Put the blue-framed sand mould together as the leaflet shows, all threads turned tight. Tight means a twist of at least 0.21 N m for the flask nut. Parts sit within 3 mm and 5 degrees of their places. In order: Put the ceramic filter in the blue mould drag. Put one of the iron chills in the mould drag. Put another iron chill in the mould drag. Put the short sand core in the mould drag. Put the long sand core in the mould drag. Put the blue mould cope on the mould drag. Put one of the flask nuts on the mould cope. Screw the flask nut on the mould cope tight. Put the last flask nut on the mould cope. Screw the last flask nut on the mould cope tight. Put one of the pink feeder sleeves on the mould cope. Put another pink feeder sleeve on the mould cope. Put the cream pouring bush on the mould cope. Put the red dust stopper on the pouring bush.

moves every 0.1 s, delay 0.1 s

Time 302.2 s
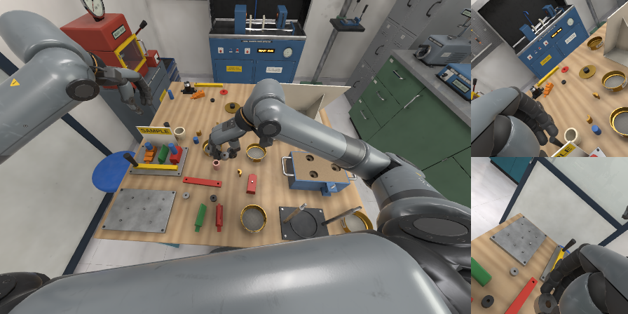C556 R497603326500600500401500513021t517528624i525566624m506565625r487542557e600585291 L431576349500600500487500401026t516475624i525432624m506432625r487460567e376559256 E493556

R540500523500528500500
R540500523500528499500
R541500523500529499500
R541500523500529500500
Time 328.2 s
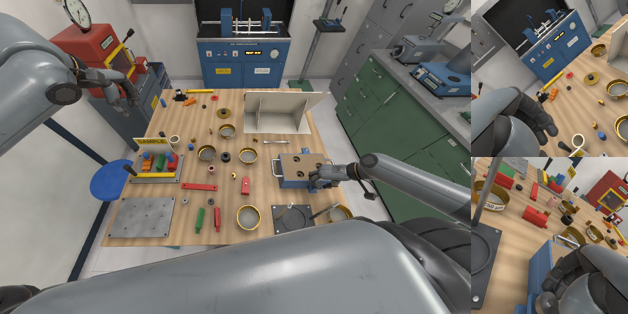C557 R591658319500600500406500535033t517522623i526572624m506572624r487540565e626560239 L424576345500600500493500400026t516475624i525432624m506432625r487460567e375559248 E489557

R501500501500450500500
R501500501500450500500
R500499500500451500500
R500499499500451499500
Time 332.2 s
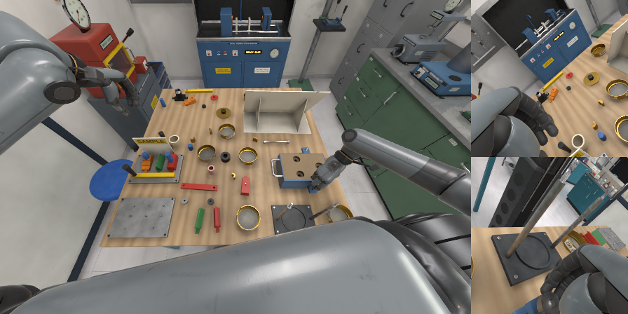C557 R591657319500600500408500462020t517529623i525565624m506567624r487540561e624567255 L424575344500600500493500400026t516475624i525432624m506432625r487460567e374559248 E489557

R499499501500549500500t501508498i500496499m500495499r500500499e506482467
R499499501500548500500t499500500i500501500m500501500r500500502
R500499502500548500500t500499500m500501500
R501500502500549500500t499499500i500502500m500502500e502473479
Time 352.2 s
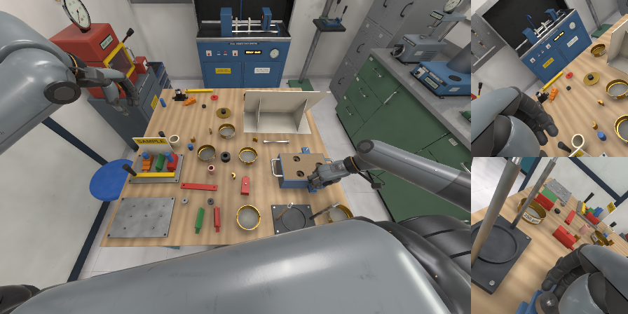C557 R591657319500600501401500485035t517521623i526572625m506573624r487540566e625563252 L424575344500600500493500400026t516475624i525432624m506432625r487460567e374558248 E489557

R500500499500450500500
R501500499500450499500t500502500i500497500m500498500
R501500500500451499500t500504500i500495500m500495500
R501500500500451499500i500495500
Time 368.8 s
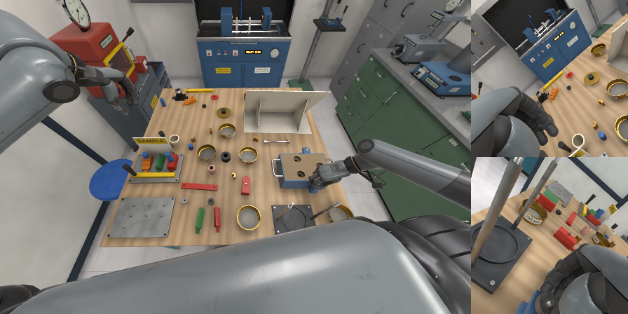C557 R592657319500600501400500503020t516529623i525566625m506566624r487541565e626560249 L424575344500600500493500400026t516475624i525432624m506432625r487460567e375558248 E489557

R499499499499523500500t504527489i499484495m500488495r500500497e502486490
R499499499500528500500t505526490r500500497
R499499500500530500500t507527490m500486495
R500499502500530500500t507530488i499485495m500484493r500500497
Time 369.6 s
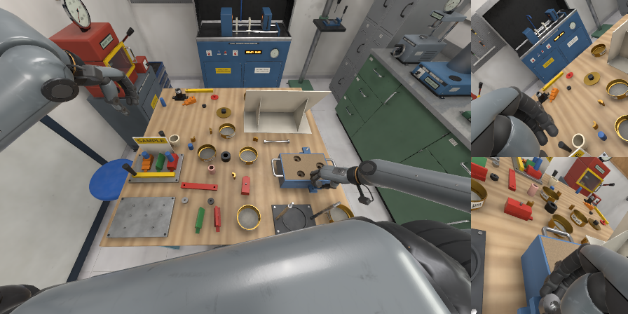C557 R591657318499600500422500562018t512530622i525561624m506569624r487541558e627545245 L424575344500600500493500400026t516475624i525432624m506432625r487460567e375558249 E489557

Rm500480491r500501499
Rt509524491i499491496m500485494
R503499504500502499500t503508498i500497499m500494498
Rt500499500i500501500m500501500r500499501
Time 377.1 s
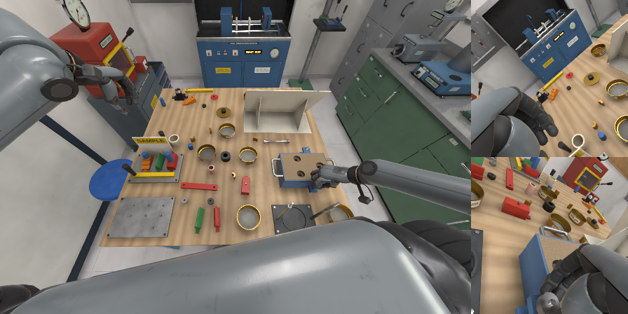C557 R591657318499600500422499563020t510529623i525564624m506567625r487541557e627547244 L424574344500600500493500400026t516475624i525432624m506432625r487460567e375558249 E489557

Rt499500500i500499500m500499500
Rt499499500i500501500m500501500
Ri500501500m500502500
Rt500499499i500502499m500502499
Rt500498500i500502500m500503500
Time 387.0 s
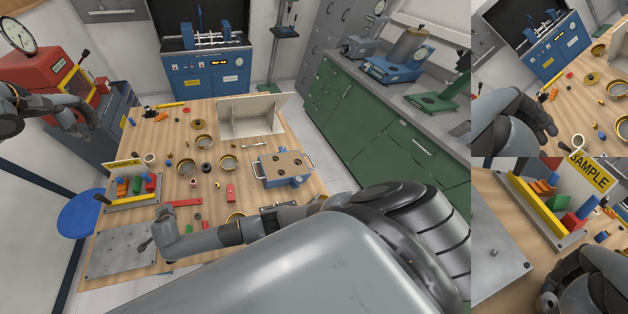C554 R428679296500600500445500583022t517528623i525566624m506567625r487540564e531618278 L404575327500600500513500401026t516475624i525432624m506432625r487460567e374559223 E478554

R500472501t501509498i500496499m500494498r500500497
R500462500
R500455499t500511497i500495499m500493497r500500497
R500451500500499499500t500512497
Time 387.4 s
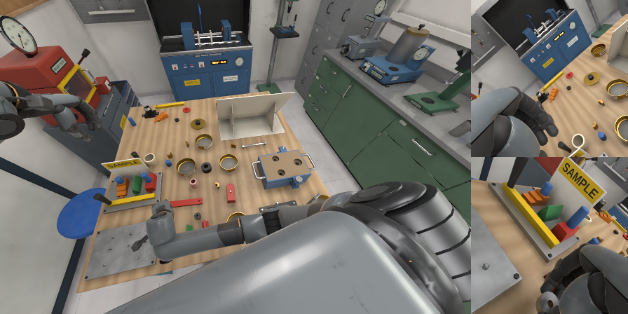C554 R428666296499600500445500583021t517528623i525566624m506567625r487540561e533618278 L404575327500600500513500401026t516475624i525432624m506432625r487460567e374559223 E478554

R500451500i500494499m500492497r500501497e495497506
R500451500e492496507
R500452500500500500500i500495499e490495509
R500454500t501513497r500501499e489491517
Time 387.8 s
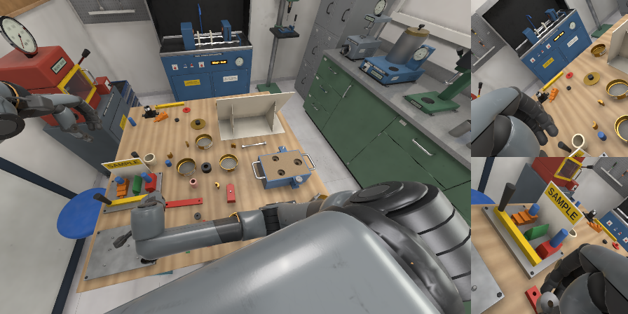C554 R428647296500600500444500583021t516528623i525565624m506566624r487541558e531617280 L404575327500600500513500401026t516475624i525432624m506432625r487460567e374559223 E478554

R500462500e489491515
R500473500e491492512
R500484500e494494509
hold
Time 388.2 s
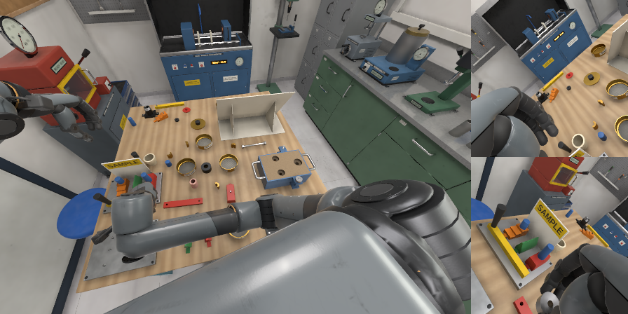C554 R428631296500600500444500583021t516528624i525565624m506566624r487542557e527614286 L404575327500600500513500401026t516475624i525432624m506432625r487460567e374559223 E478554

hold
hold
R500497500 L500496500
R500489500e499491500 L500489500e500490500
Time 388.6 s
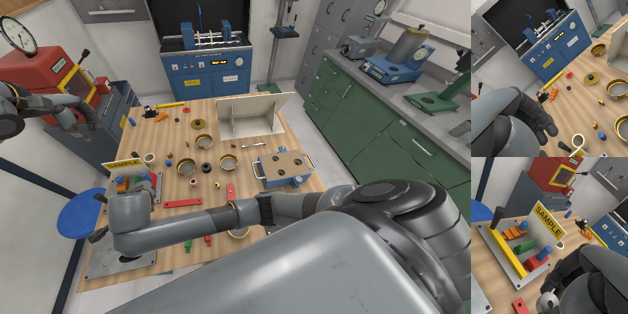C554 R428630296500600500444500583021t516528624i525565624m506566624r487542557e526613287 L404575327500600500513500401026t516475624i525432624m506432625r487460567e374559224 E478554

R500481500e499482500 L500481500e500481500
R500476499e499478500 L501476500e500477500
R501476499e499479500 L501476499e500478501
R501478500e500479500 L501478499e500480500
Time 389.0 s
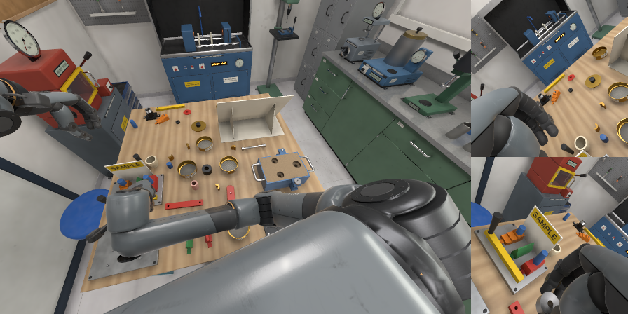C554 R428628296500600500444500583021t516528624i525565624m506566624r487542557e526613287 L404574327500600500512500401026t516475624i525432624m506432625r487460567e374558224 E478554

R500482500e501479500 L500482500e500480499
R500489500e502483500 L500490500e500485498
L500497500
hold
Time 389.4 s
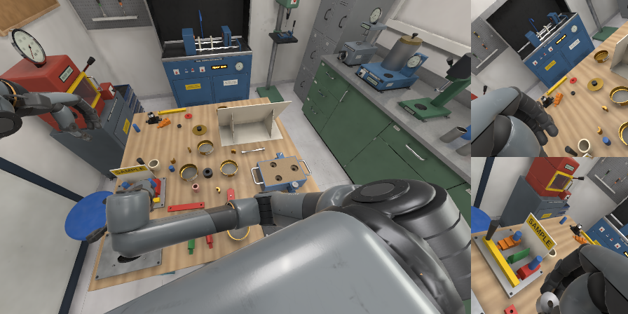C554 R428630296500600500444500583021t516528624i525565624m506566624r487542557e526613287 L404575327500600500513500401026t516475624i525432624m506432625r487460567e374559223 E478554

hold
hold
hold
R509501506500498500500
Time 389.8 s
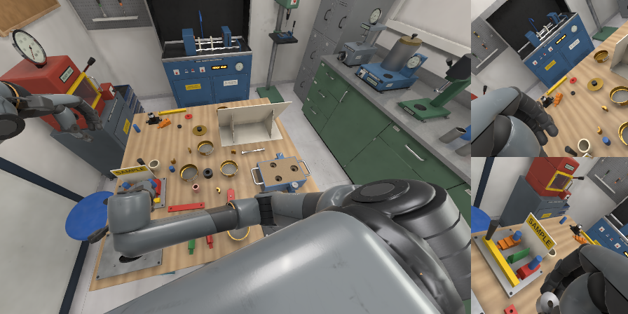C554 R428630296500600500444500583021t516528624i525565624m506566624r487542557e526613287 L404575327500600500513500401026t516475624i525432624m506432625r487460567e374559223 E478554

R520503512500497500500
R532505519500495500500
R541506525500493500500
R545506529500493500500e553501512
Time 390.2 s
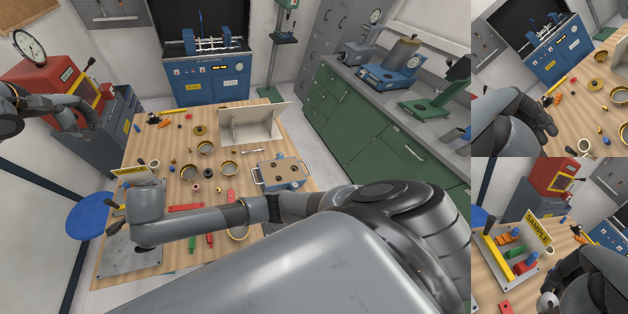C554 R438631302500600500439500580021t516528624i525565624m506566624r487542557e541615291 L404575327500600500512500401026t516475624i525432624m506432625r487460567e374559223 E478554

R547507529500493500500e556496510
R546507529500492500500e556493506
R546507529500492500500e555490503
R546507529500493500500e554486501
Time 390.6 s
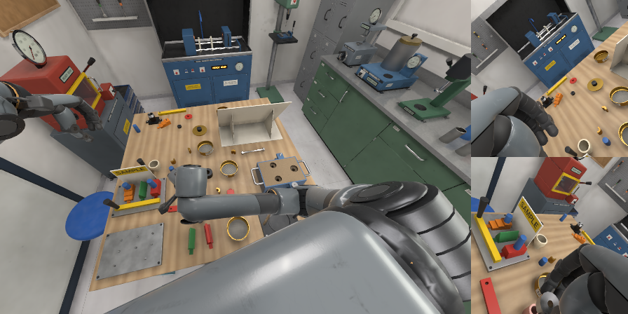C554 R458635315500600500431500572021t516528624i525565624m506566624r487542557e565612293 L404575327500600500513500401026t516475624i525432624m506432625r487460567e374559223 E478554

R546507529501493500500e553481500
R546507529501492500500
R546508529500492500500
R546508529500493500500
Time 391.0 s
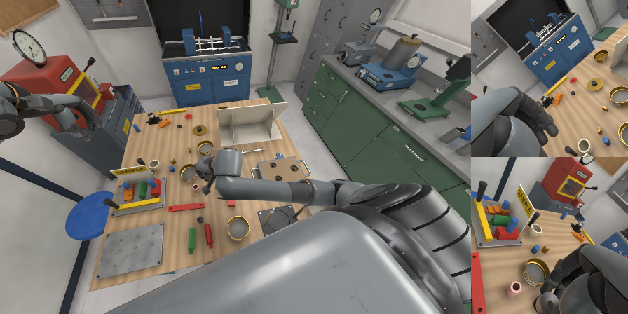C554 R475637326500600500424500565021t516528624i525565624m506566624r487542557e582606293 L404575327500600500512500401026t516475624i525432624m506432625r487460567e374559223 E478554

R546507529500493500500
R546507529500492499500
R546507529500492499500
R546508529500493500500
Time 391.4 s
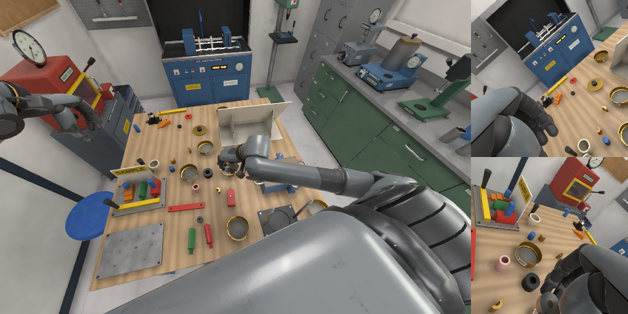C554 R498641340500600500416500554021t516528624i525565624m506566624r487542557e603587292 L404575327500600500512500401026t516475624i525432624m506432625r487460567e374559223 E478554

R546508529500493500500
R546508529500492500500
R545507529500492500500
R545507530500493500500
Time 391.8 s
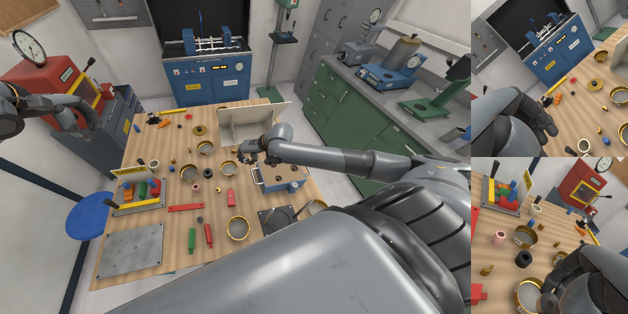C554 R518645353500600500410500544021t516528624i525565624m506566624r487542557e610571293 L404575327500600500513500401026t516475624i525432624m506432625r487460567e374559223 E478554

R546508530500493500500
R547507529500492500500
R546507529500492500500
R545507529500492500500
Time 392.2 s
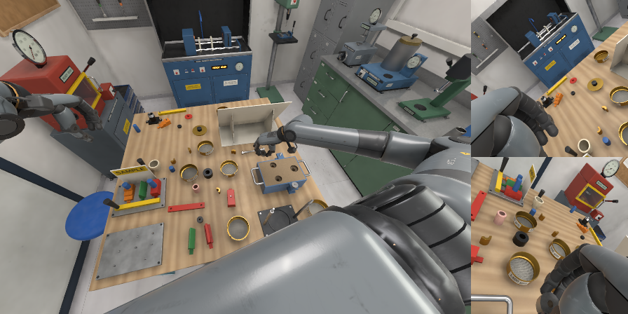C554 R539648366500600500406500533021t516528624i525565624m506566624r487542557e611565295 L404575327500600500513500401026t516475624i525432624m506432625r487460567e374559223 E478554

R545507529500492500500
R544509528500492500500
R540512525500493499500
R526517516501496499500
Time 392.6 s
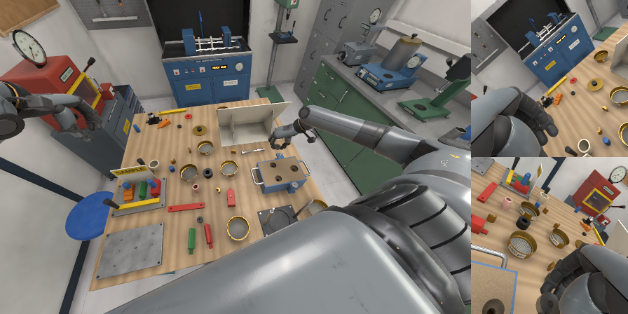C554 R558652378499600499403500522021t516528624i525565624m506566624r487542557e606572299 L404575327500600500513500401026t516475624i525432624m506432625r487460567e374559223 E478554

R511520507
R503514501500499499500
hold
R500500499
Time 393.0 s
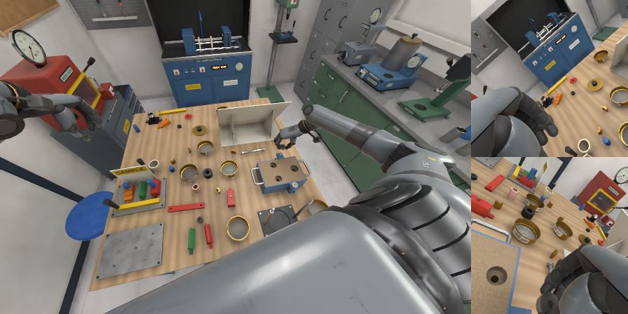C554 R563659381500600499402500519021t516528624i525565624m506566624r487542557e603576300 L404575327500600500513500401026t516475624i525432624m506432625r487460567e374559223 E478554

hold
hold
R501502499
R502505498
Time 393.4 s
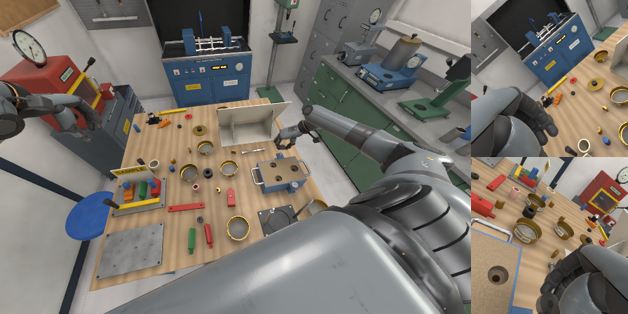C554 R563659381500600500402501519021t516528624i525565624m506566624r487542557e604576300 L404575327500600500513500401026t516475624i525432624m506432625r487460567e374559223 E478554

R503506497500500501500e500500499
R503506497e500500500
R502506497
R502506497t502512497r500501499
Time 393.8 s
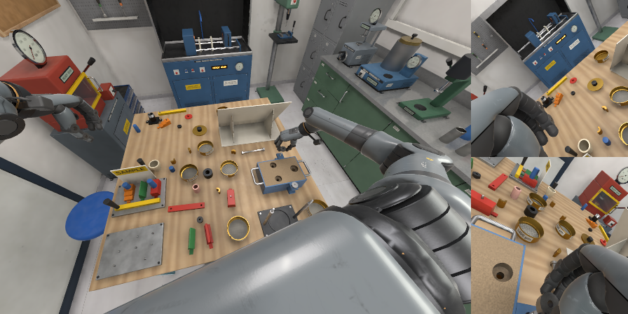C554 R565662380500600500402500519021t516528624i525565624m506566624r487542557e603577300 L404575327500600500513500401026t516475624i525432624m506432625r487460567e374559223 E478554

R503506497
R502506498501500500500
R499506500
R497506502
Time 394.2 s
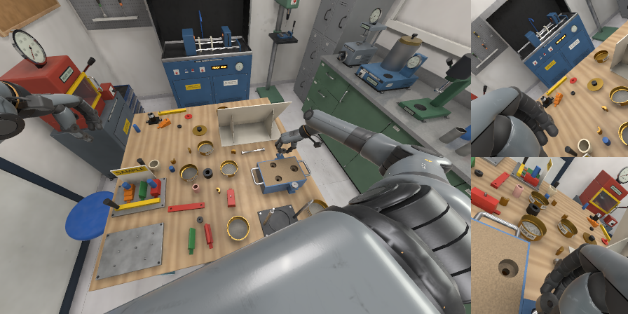C554 R565664379500600500402500519021t517528624i525565624m506566624r486543556e603578299 L404575327500600500513500401026t516475624i525432624m506432625r487460567e374559223 E478554

R497505503
R498505502
R498504502
R499503502
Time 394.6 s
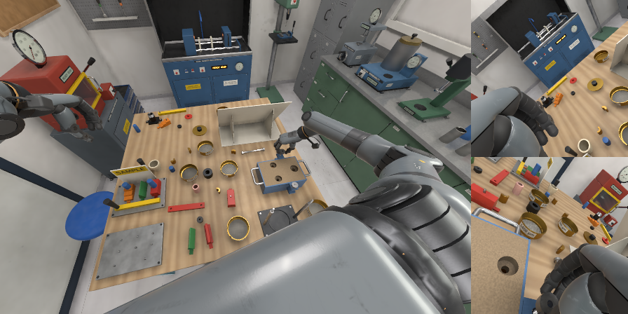C554 R564667380500600500402500519021t517528624i525565624m506566624r486543556e601580300 L404575327500600500513500401026t516475624i525432624m506432625r487460567e374559223 E478554

R500503501
R500503499
R500501499
hold
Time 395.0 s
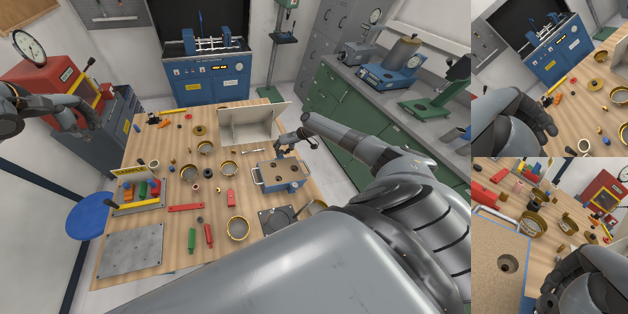C554 R564668381500600500402500519021t517528624i525565624m506566624r486543556e601581301 L404575327500600500513500401026t516475624i525432624m506432625r487460567e374559223 E478554

hold
R500503499
R500507499t500512497m500492497
R501508499
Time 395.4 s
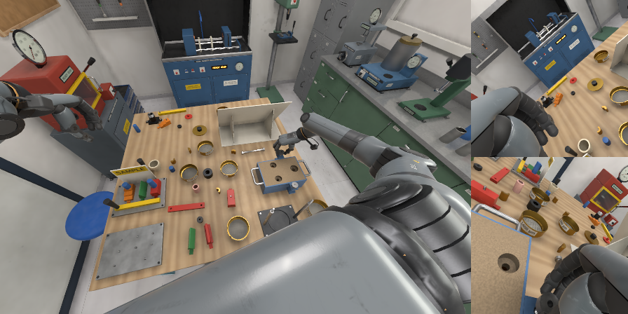C554 R564670381500600500402500519021t517528624i525565624m506566624r486543556e600582301 L404575327500600500513500401026t516475624i525432624m506432625r487460567e374559223 E478554

R501508499
hold
hold
hold
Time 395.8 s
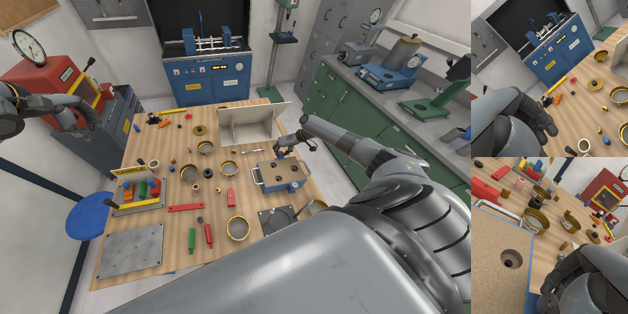C554 R564672380500600500402500519021t516528623i525565624m506566624r486543556e599583301 L404575327500600500513500401026t516475624i525432624m506432625r487460567e374559223 E478554

R501500499500519500500
R501501500499538500500
R501500499499539500500t501511498i500496499e522479484
R501500499500532500500
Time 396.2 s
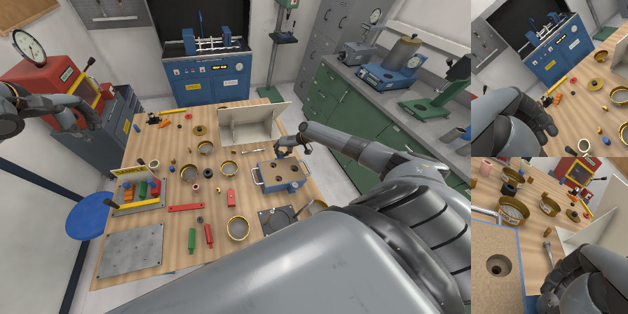C554 R564672381500600500417500556021t516529623i525566624m506567625r486543556e606578296 L404575327500600500513500401026t516475624i525432624m506432625r487460567e374559224 E478554

R501501500500528500500t501509498m500492497e510492490
R501501500500527501500t501508498e507509481
R500501499500528501500t501507498i500496499
R501500500500530500500
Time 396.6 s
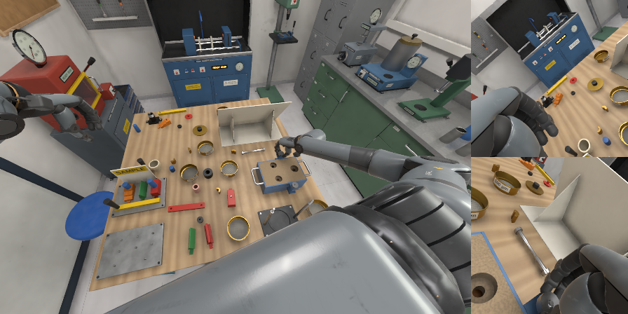C554 R564671381500600499447500585021t516529624i525566624m506567624r486543556e609580289 L404575327500600500512500401026t516475624i525432624m506432625r487460567e374559223 E478554

R502500500500532500500t501508498
R502501500501537500500t501509498i500495499m500491497
R503501500500545499500t501511498
R504501500500550499500t501511497
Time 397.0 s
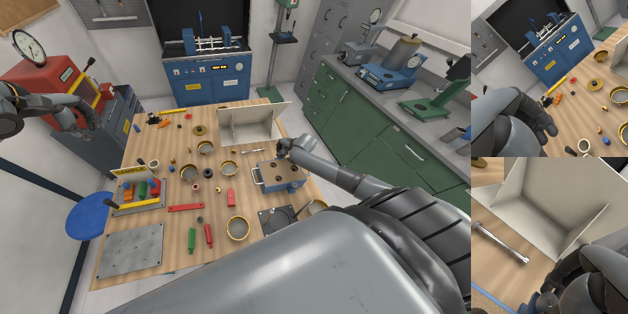C554 R563671381499600500499500600021t517529624i525566624m506567624r486543556e600599277 L404575327500600500513500401026t516475624i525432624m506432625r487460567e374559223 E478554

R505501500500552499500
R505502500499553499500t499509497m500492497
R505502500499553499500
R505502500499552499500i500496499m500494498e453513524
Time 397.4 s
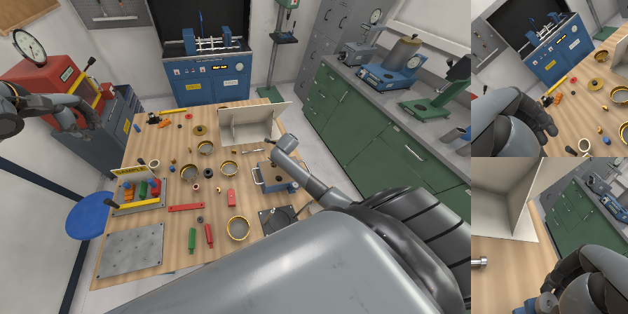C554 R564671382499600500569501573021t517527624i525565624m506565624r486543556e580613278 L404575327500600500513500401026t516475624i525432624m506432625r487460567e375559223 E478554

R506502499499553500500t499514497m500494498e455506530 L502499500
R505502498499553500500t500517496i500496499m500494498e455500534
R505502499498552499500t501518496
R503502500498540499500t502509498i500498499m500499499
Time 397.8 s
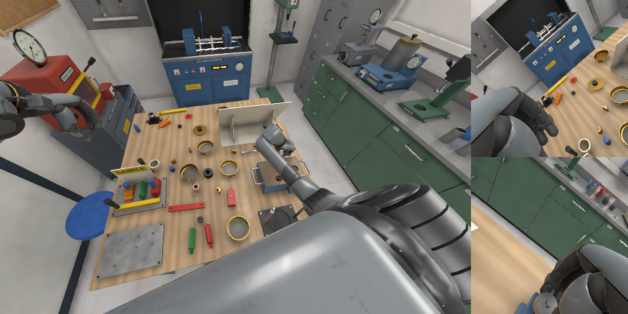C554 R564671382498600501600502504020t513526624i525564624m506561622r486543556e561614293 L404575327500600500513500401026t516475624i525432624m506432625r487460567e375559224 E478554

R503502501499520499500t503500500i500501500m500502501 L502500501
Rt503498500i500501500m500503501
Rt503498500i500502500m500504501
Rt502499500i500503500m500504500
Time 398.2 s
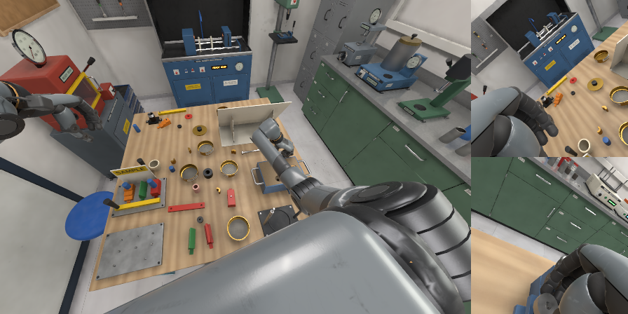C554 R564672381499600500599501486027t514521624i525565624m506564623r486543556e556612296 L404575327500600500512500401026t516475624i525432624m506432625r487460567e374559223 E478554

Rt502500500i500504500m500504500
Rt502499500i501506501m500506501r500499504
R500500501t503500500m500506501r500497506
Rr500497507
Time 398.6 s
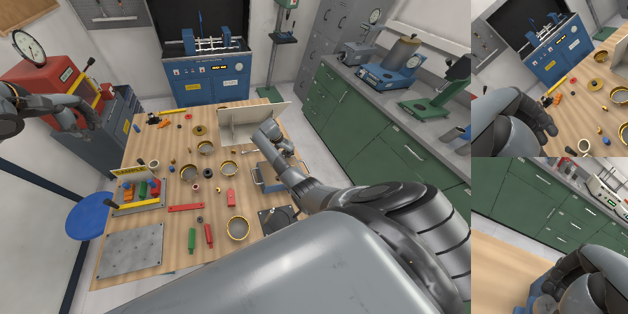C554 R564672381500600500599500486035t516519624i526571625m506570624r487541559e556612296 L404575327500600500513500401026t516475624i525432624m506432625r487460567e374559223 E478554

Rt502501499r500499506
Rt501502499i500501500r500500505
hold
hold
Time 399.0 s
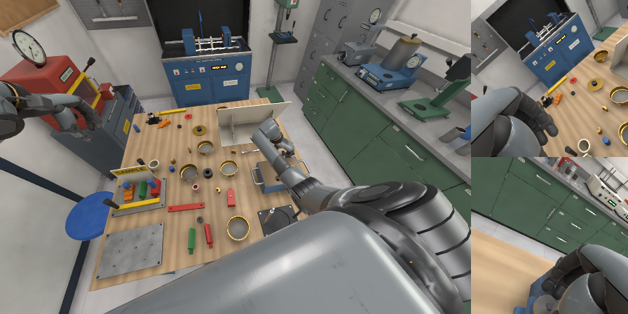C554 R564672381500600500599501486036t517519623i526573625m506572624r487540566e556612296 L404575327500600500513500401026t516475624i525432624m506432625r487460567e374559223 E478554

Rt501503500
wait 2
R501500500t500502500
R502500500
hold
Rt500503500
hold
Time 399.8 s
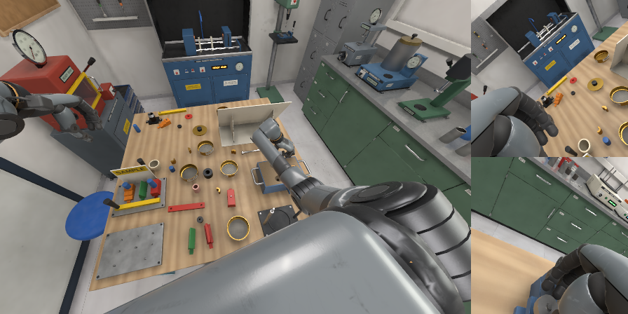C554 R565672381499600500599501486036t517520624i526573625m506572624r487540567e556612296 L404575327500600500513500401026t516475624i525432624m506432625r487460567e374559223 E478554

hold
R501499501500479500500
R500499501501457500500t500504500
R500499499501449500500e545506464
R499498498501448500500
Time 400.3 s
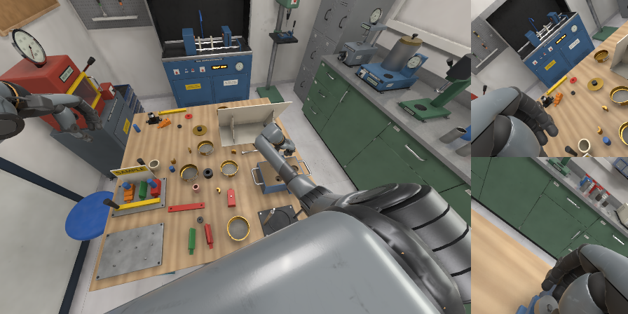C554 R564672382499600500594500535035t517521624i526573625m506572624r487540567e568615286 L404575327500600500512500401026t516475624i525432624m506432625r487460567e374559223 E478554

R499498499501448500500t500503499
R498499500501448500500e549486476
R497499500501447500500
R498499500501447501500t499500500
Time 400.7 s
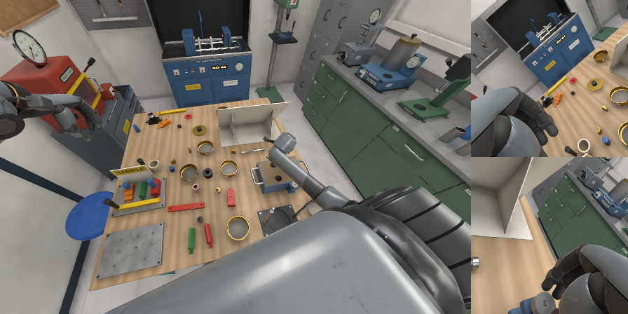C554 R564671382500600500542500591033t517523623i526573625m506572624r487540567e588609276 L404575327500600500512500401026t516475624i525432624m506432625r487460567e374559223 E478554

R498499499501448501500t500499500e545463502
R498499499501449501500t500498500
R499499499501456501500
R499499499501464501500
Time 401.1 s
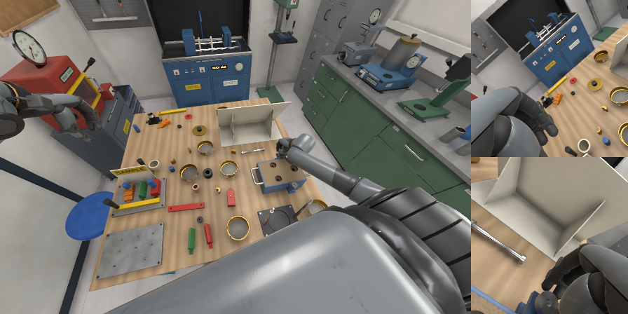C554 R563672381500600500471500596034t517522623i526573625m506572624r487540567e605592281 L404575327500600500513500401026t516475624i525432624m506432625r487460567e374559223 E478554

R499500499500468501500
R500499500500470500500
R502498501500473500500
R502499500500474500500
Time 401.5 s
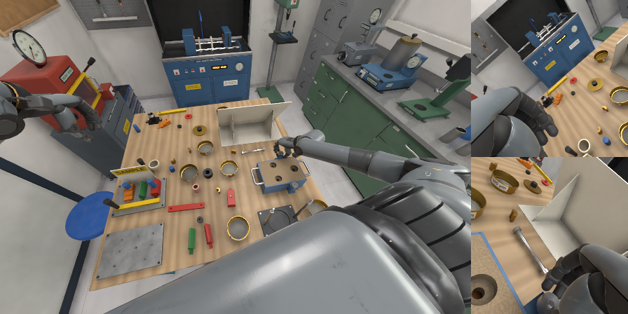C554 R564672381500600500436500577034t517521623i526573625m506572624r487540567e609578291 L404575327500600500513500401026t516475624i525432624m506432625r487460567e374559223 E478554

R500498500500473501500t500501501i500498500m500499501e490511509
R500498500500465500500t500504501i499494500m500496501e483527505
R500500499500457500500t500504500m500495500
R500501499500451500500t500506500i499494500m500494500
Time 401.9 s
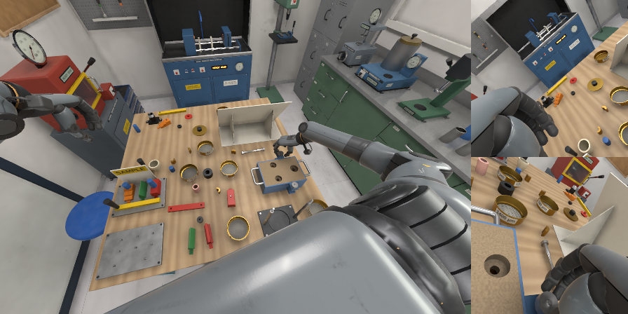C554 R564671381500600500405500531028t517524624i525568625m506569625r487540567e601583299 L404575327500600500513500401026t516475624i525432624m506432625r487460567e374559224 E478554

R499500501501450500500t500502499i500499499m500498499
R499500500500478500500t500506499i500497499m500497499r500500499
R500500499499520500500t501512496i500494498m500495497r500500497
R501499498499544499500t501518495i499492498m500493497
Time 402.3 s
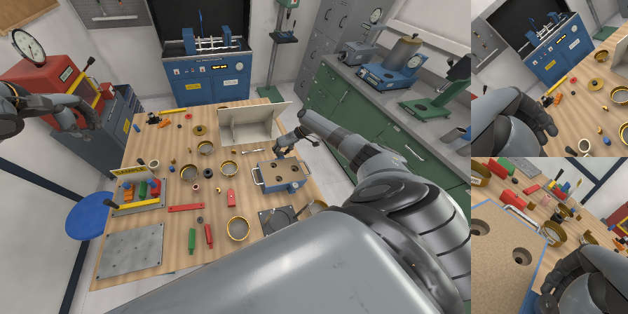C554 R565672380500600500400500505022t516527623i525566624m506565624r487540565e596585303 L404576327500600500513500401026t516475624i525432624m506432625r487460567e375559222 E478554

R501498498499548500500r500500497e534485469
R500499498500544500500t504516496i499490498m500493498r500500497
R499499499500537500500r500500497
R498499499500532501500t504514496i499489497r500500497e513495483
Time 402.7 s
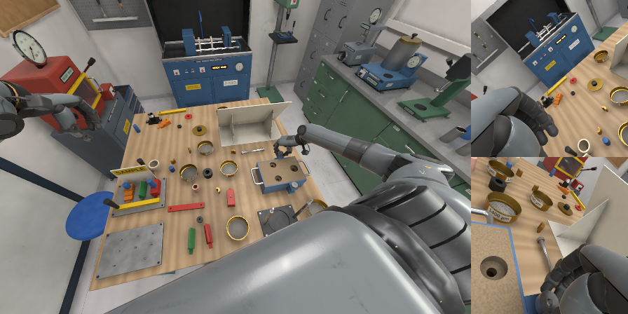C554 R564672381500600499423501564020t516529623i525567625m506565624r487540561e606579294 L404575327500600500513500401026t516475624i525432624m506432625r487460567e374559223 E478554

R498499499500530501500r500500497e506512478
R498499499501531501500
R499499499501532500500t504514496i499491497m500494498r500501498
R500499499501533500500
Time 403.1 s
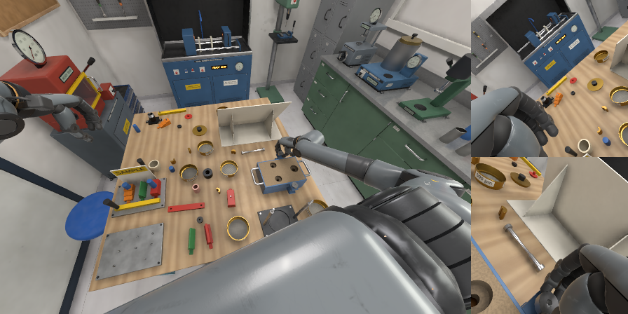C554 R563672381499600499459500591020t516528623i525566625m506565624r487540558e606588284 L404575327500600500513500401026t516475624i525432624m506432625r487460567e374559223 E478554

R500499500500539500500r500501499
R501499500500547499500i499490497r500501499
R501499501500552499500t503515496r500501499
R502500501500553499500r500501499
